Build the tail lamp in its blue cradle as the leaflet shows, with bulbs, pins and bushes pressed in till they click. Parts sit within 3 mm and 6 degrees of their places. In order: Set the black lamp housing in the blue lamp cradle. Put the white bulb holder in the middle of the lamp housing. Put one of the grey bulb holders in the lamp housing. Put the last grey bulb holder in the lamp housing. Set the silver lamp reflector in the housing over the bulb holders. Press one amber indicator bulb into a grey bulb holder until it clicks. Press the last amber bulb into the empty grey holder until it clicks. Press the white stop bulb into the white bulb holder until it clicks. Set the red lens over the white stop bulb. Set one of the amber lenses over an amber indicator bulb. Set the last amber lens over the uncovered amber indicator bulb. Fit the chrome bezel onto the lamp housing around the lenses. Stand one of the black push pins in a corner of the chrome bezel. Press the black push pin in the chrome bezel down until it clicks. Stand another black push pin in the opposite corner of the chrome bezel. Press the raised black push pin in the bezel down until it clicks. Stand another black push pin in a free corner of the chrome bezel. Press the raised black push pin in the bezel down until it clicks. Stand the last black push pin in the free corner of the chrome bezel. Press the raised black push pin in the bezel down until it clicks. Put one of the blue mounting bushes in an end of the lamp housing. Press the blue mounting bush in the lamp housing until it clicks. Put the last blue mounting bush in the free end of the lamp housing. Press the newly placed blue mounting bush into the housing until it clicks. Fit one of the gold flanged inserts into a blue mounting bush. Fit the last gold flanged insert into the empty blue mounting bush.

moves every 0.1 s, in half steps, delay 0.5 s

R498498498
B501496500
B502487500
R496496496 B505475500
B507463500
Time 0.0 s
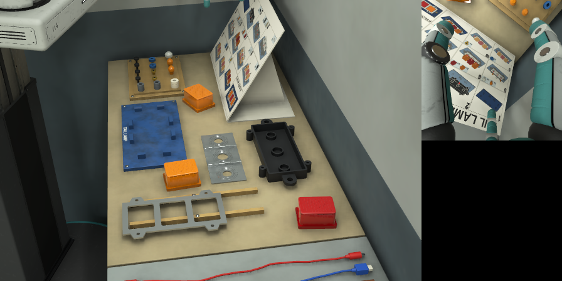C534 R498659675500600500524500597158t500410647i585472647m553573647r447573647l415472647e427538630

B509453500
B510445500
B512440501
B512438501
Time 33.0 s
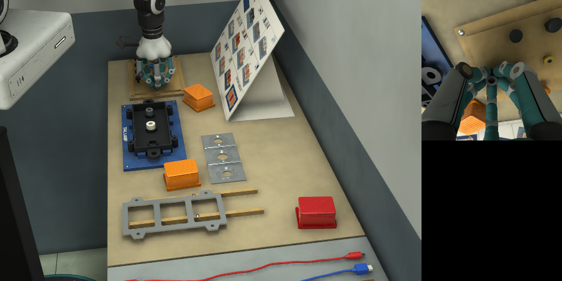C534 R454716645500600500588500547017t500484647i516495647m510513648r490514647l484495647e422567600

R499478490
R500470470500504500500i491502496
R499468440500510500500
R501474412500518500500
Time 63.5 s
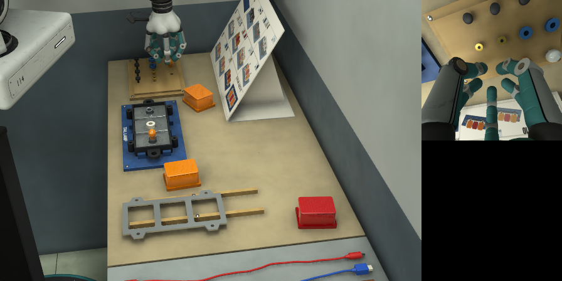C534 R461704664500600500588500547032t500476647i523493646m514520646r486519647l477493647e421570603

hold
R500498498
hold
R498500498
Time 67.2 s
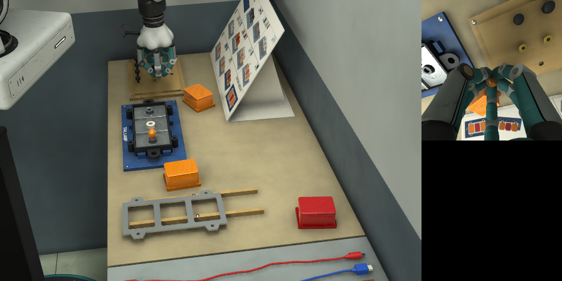C534 R456705637501600501592499538014t500485646i514495646m509513646r491512646l486495646e421557593

R493522454
R495520476
R496510492
R498500498500502500500
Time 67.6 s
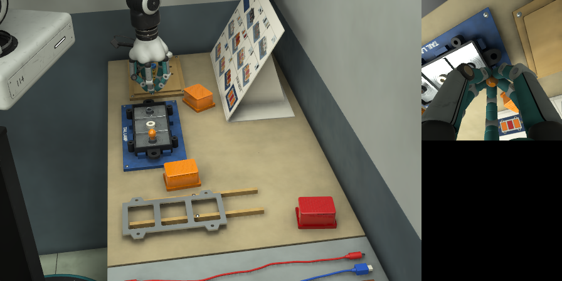C534 R453705615500600501595500530014t500485646i514495646m509513646r491512646l486495646e423550585

hold
hold
R498504498
R496508500
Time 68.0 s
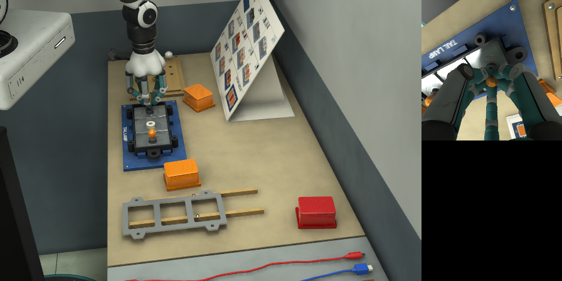C534 R452709607500600500596500528014t500485646i514495646m509513646r491512646l486495646e426550582

R496510500
R498508498
R498504498
hold
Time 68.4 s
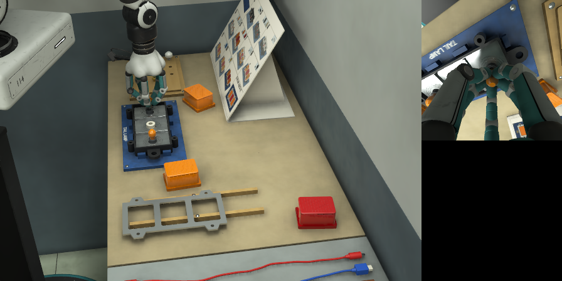C534 R452709607500600500596500528014t500485646i514495646m509513646r491512646l486495646e426550582

hold
hold
R498504498
R498508498
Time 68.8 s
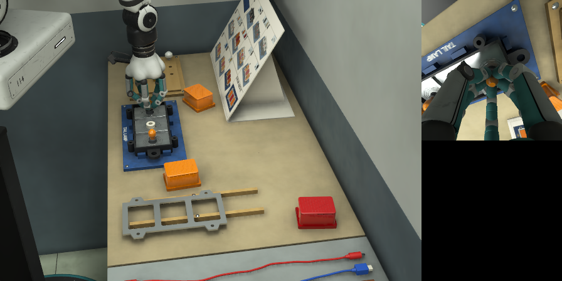C534 R451711607500600500596500528014t500485646i514495646m509513646r491512646l486495646e427552583

R498508498
R498512498
R498516498
R498516498
R498508498
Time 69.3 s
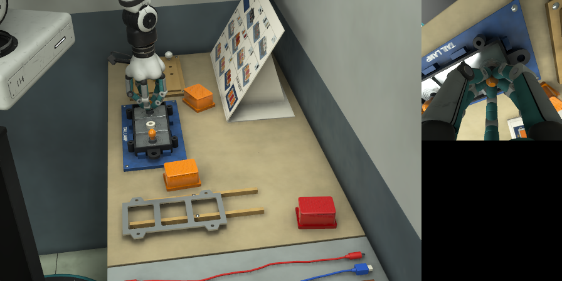C534 R451711607500600500596500528014t500485646i514495646m509513646r491512646l486495646e427552583

R498500498
R498500498
hold
hold
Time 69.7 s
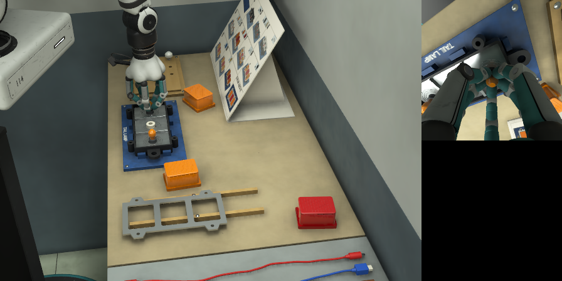C534 R451712607500600500596500528013t500485646i514495646m509512646r491512646l486495646e428553584

Rt500507496i492503495m495493495r506492495l509503495
Rt500499500i499500500m500499500r500499500l501500500
Ri501500500m500501500r500501500l499500500
Rr500501500
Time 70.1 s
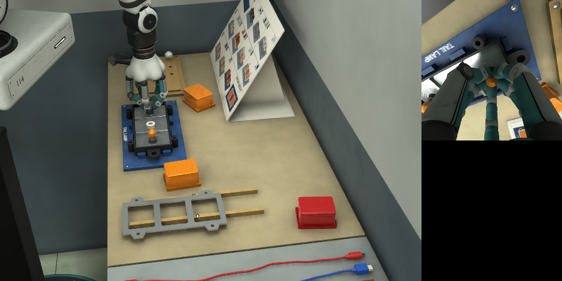C534 R451712607500600500596500528013t500485646i514495646m509512646r491512646l486495646e428553584

Rt500500499i501500499m500501499r500501499l499500499
Rt500499500m501501500
Rt500495500i505498500m503504500r497504500l495498500
Rt500493500i507498501m504505500r496505500l494498500
Rt500495500i505498501m503504501
Rt500498500i501500501m501501501r499502501
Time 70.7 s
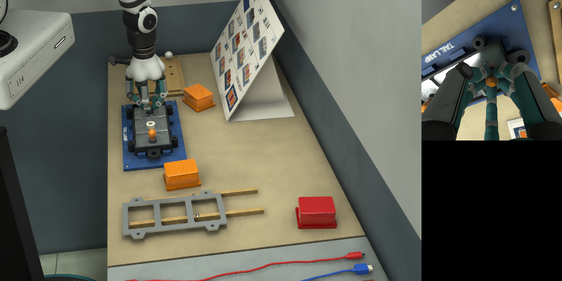C534 R451712607500600500596500528017t500483647i516495646m510514646r490513647l485495647e428553584

hold
Ri499500500
R498498498
hold
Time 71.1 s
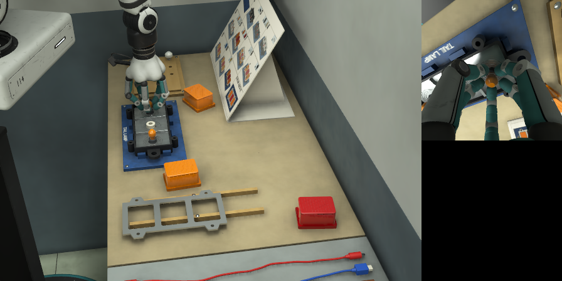C534 R451712607500600500596500528028t500477646i522493646m513518646r487518646l479493646e428553584

hold
R498480498t500497500i504499500m503503500r498503500l497499501
R498460500r497503500
R499454510t500497500m502503500
R501458526500498500500l498500500
R505470556500496500500
R509480583500494500500
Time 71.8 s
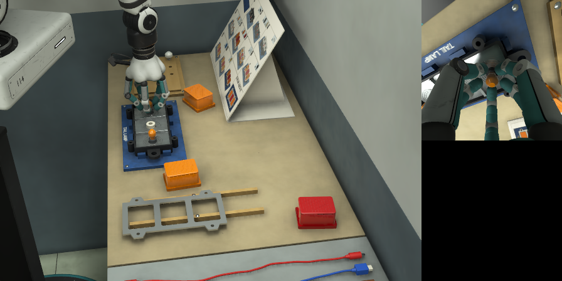C534 R451712607500600500596500528029t500477647i521493646m513518647r487518647l478492646e428553584

R511490597500492500500
R510494601500490500500
R510498603500488500500
R510500603500488500500
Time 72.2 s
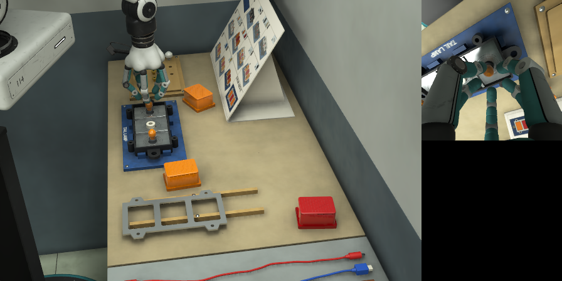C534 R451704609500600500596500528036t500474647i525492646m515521647r484521647l475492647e423547581

R510502603502488500500
R510502603502488500500
R510504603502488500500
R510504601502488500500
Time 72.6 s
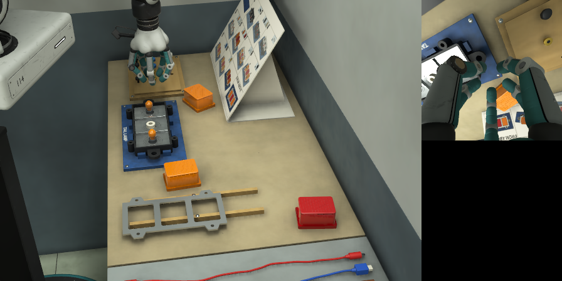C534 R454701630500600500594500534037t500473647i525492646m515521647r484521647l475492647e420551588

R510506601502488498500
R510508601502490498500
R511514597500492500500
R509520587500492500500
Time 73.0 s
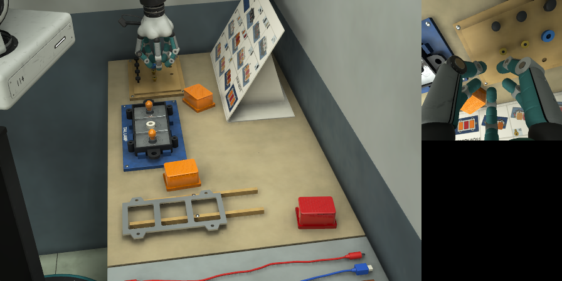C534 R456702655500600499590500543037t500473647i525492646m515521647r484521647l475492647e419564600

R507524560
R502524532
R499514512
hold
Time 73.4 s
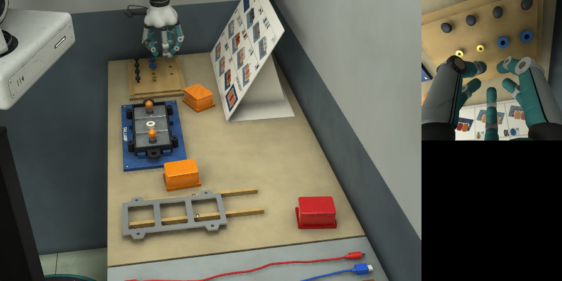C534 R458704675500600500587500550037t500473647i525492646m515521647r484521647l475492647e419576607

hold
R500498498
hold
hold
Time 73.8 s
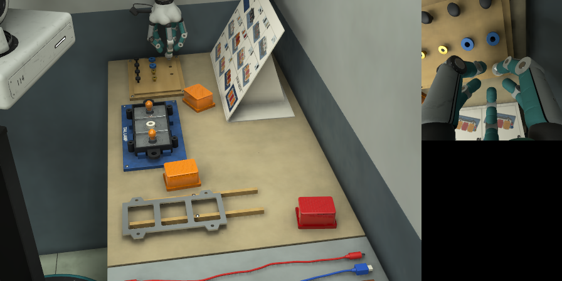C534 R460709689500600499585501553037t500473647i525492646m515521647r484521647l475492647e418593612

R498510506502500500500
R499522512
R498528508
R498526502
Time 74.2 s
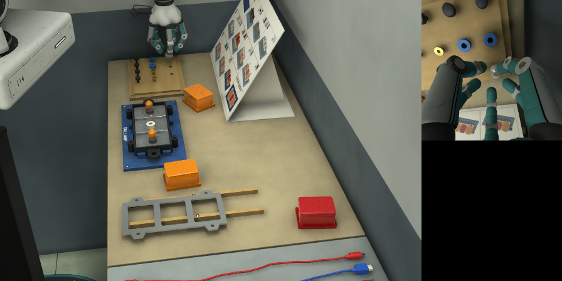C534 R460710690500600499585500553037t500473647i525492646m515521647r484521647l475492647e418594612

R498516498
hold
hold
hold
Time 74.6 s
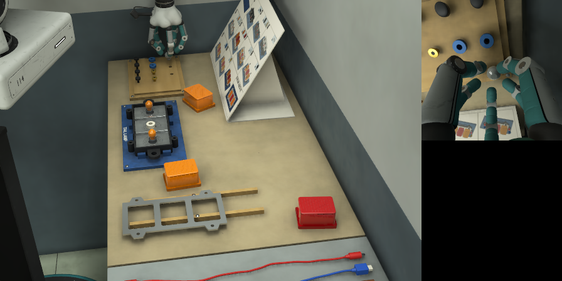C534 R460713692500600500585500553037t500473647i525492646m515521647r484521647l475492647e418600613

hold
hold
hold
hold
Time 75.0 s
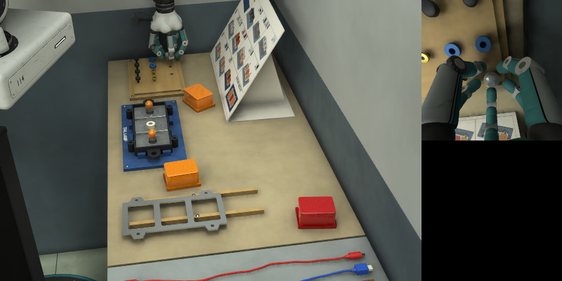C534 R460716692500600500585500553037t500473647i525492646m515521647r484521647l475492647e419602613

Rt500503500i497501500m498497500r503497500l504501500
Rt500507500i494502500m496494500r505494500l507502500
Rt500510500i491503500m497496500r504495500l510503500
Rt500505500i495502500m497495500r504495500l505502500
Rt500505500i495502500m497495500r503495500l505502500
Rt500504497i494502496m496494496r505494496l506502496
R498498496t500509495i488504493m492490493r508489492l513504492
Rt500512493i483505489m489486489r511485488l518506489
R498490496t500508496i489504494m493491494r507490493l512504494
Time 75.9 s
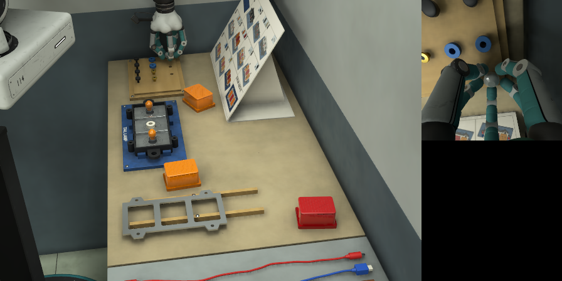C534 R460716692500600500585500553024t500481647i519494647m512517647r488517647l482494647e419602613

R498480494l511504494
R499474480
R496472456500502500500i489503494
R494474430500506500500
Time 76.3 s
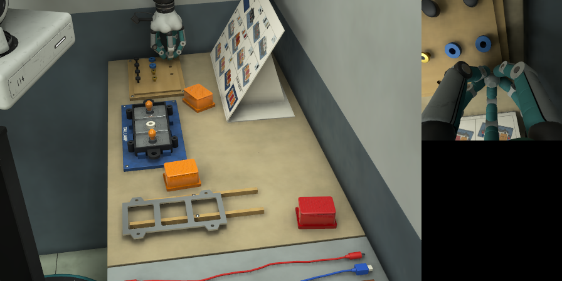C534 R460716692500600500585500553020t500483646i517494646m511515646r489515647l483494646e419602613

R491476409500508500500
R492478397500512500500
R490480391500514500500
R490482389498516500500
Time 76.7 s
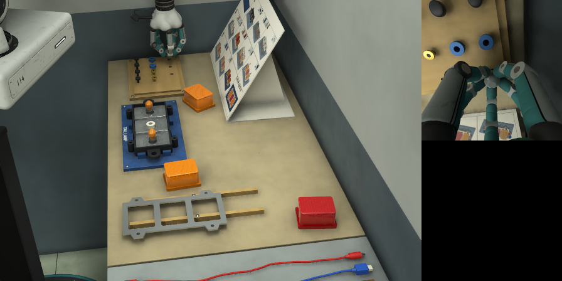C534 R460713690500600500585500553019t500483646i517495646m511515646r489515646l484494646e419597613

R490484389498516500500l512503493
R492484389498518500500t500509495i487504493m492490493r508488492l513504492
R490484387498518502500t500508496i489503494m493491494r507490494l512503494
R490484387500518502500
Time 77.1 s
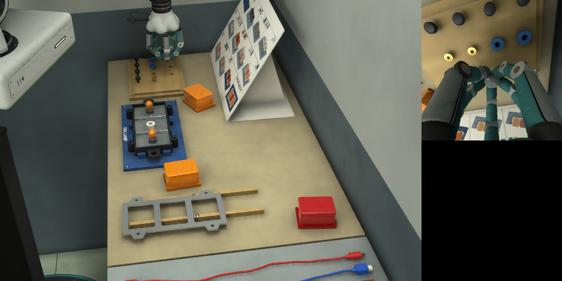C534 R459708672500600501588499547019t500483646i517494646m511515646r489515646l484494646e420577606

R490484389500518500500
R490484389498518500500l512504493
R490486389498518500500
R492490389498516500500i488503494r508489493
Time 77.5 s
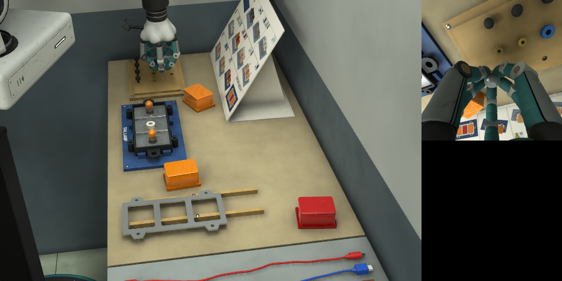C534 R457705648501600501593499536019t500483646i517494646m511515646r489514646l484494646e421561597

R490496389498514500500t500508495m493490494
R490504391500514500500
R492516399500512500500t500508496i489503494m494491495r507490494
R493526419498508500500
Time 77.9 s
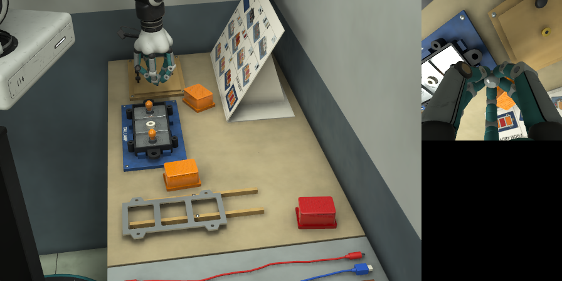C534 R456702621500600501598500521019t500483646i517494646m511515646r489514646l484494646e423548583

R495534452498504500500m493491494
R495530478
R498514492
hold
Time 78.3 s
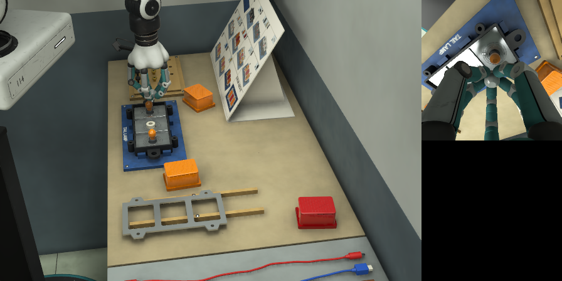C534 R454702598500600501599500510019t500483646i517494646m511514646r489514646l484494646e427544573

R498498500500502500500
hold
hold
R496502500
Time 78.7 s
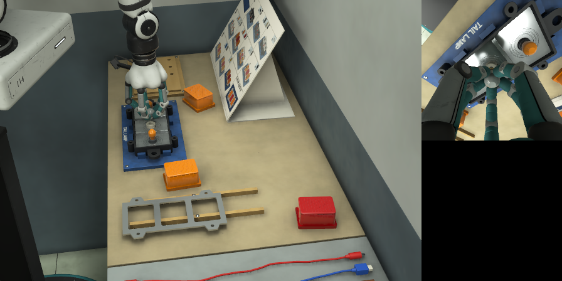C534 R454709588500600500600500508019t500483646i517494646m511514646r489514646l484494646e431548572

R496508500
R498510500
R498510498
R498506498
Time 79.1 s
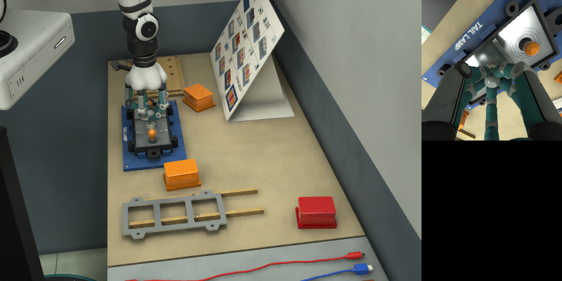C534 R454709589500600500600500507019t500483646i517494646m511514646r489514646l484494646e431548572

hold
hold
R496502498
R498506500
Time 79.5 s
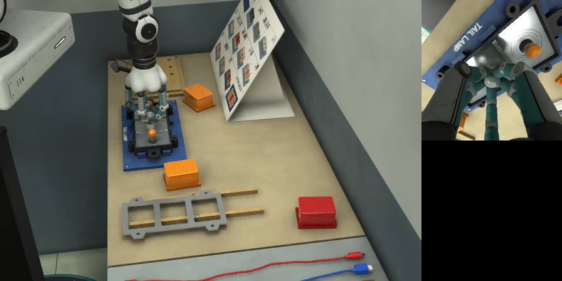C534 R454711589500600500600500507019t500483646i517494646m511514646r489514646l484494646e432550574

R498510500i489502494l511503494
R498512498t500509495i487503493m493490494r508489493l513503493
R498514498t500511494i486503492m492489493r509488492l515504492
R498516498t500512493i484504491m491487492r510486490l517505490
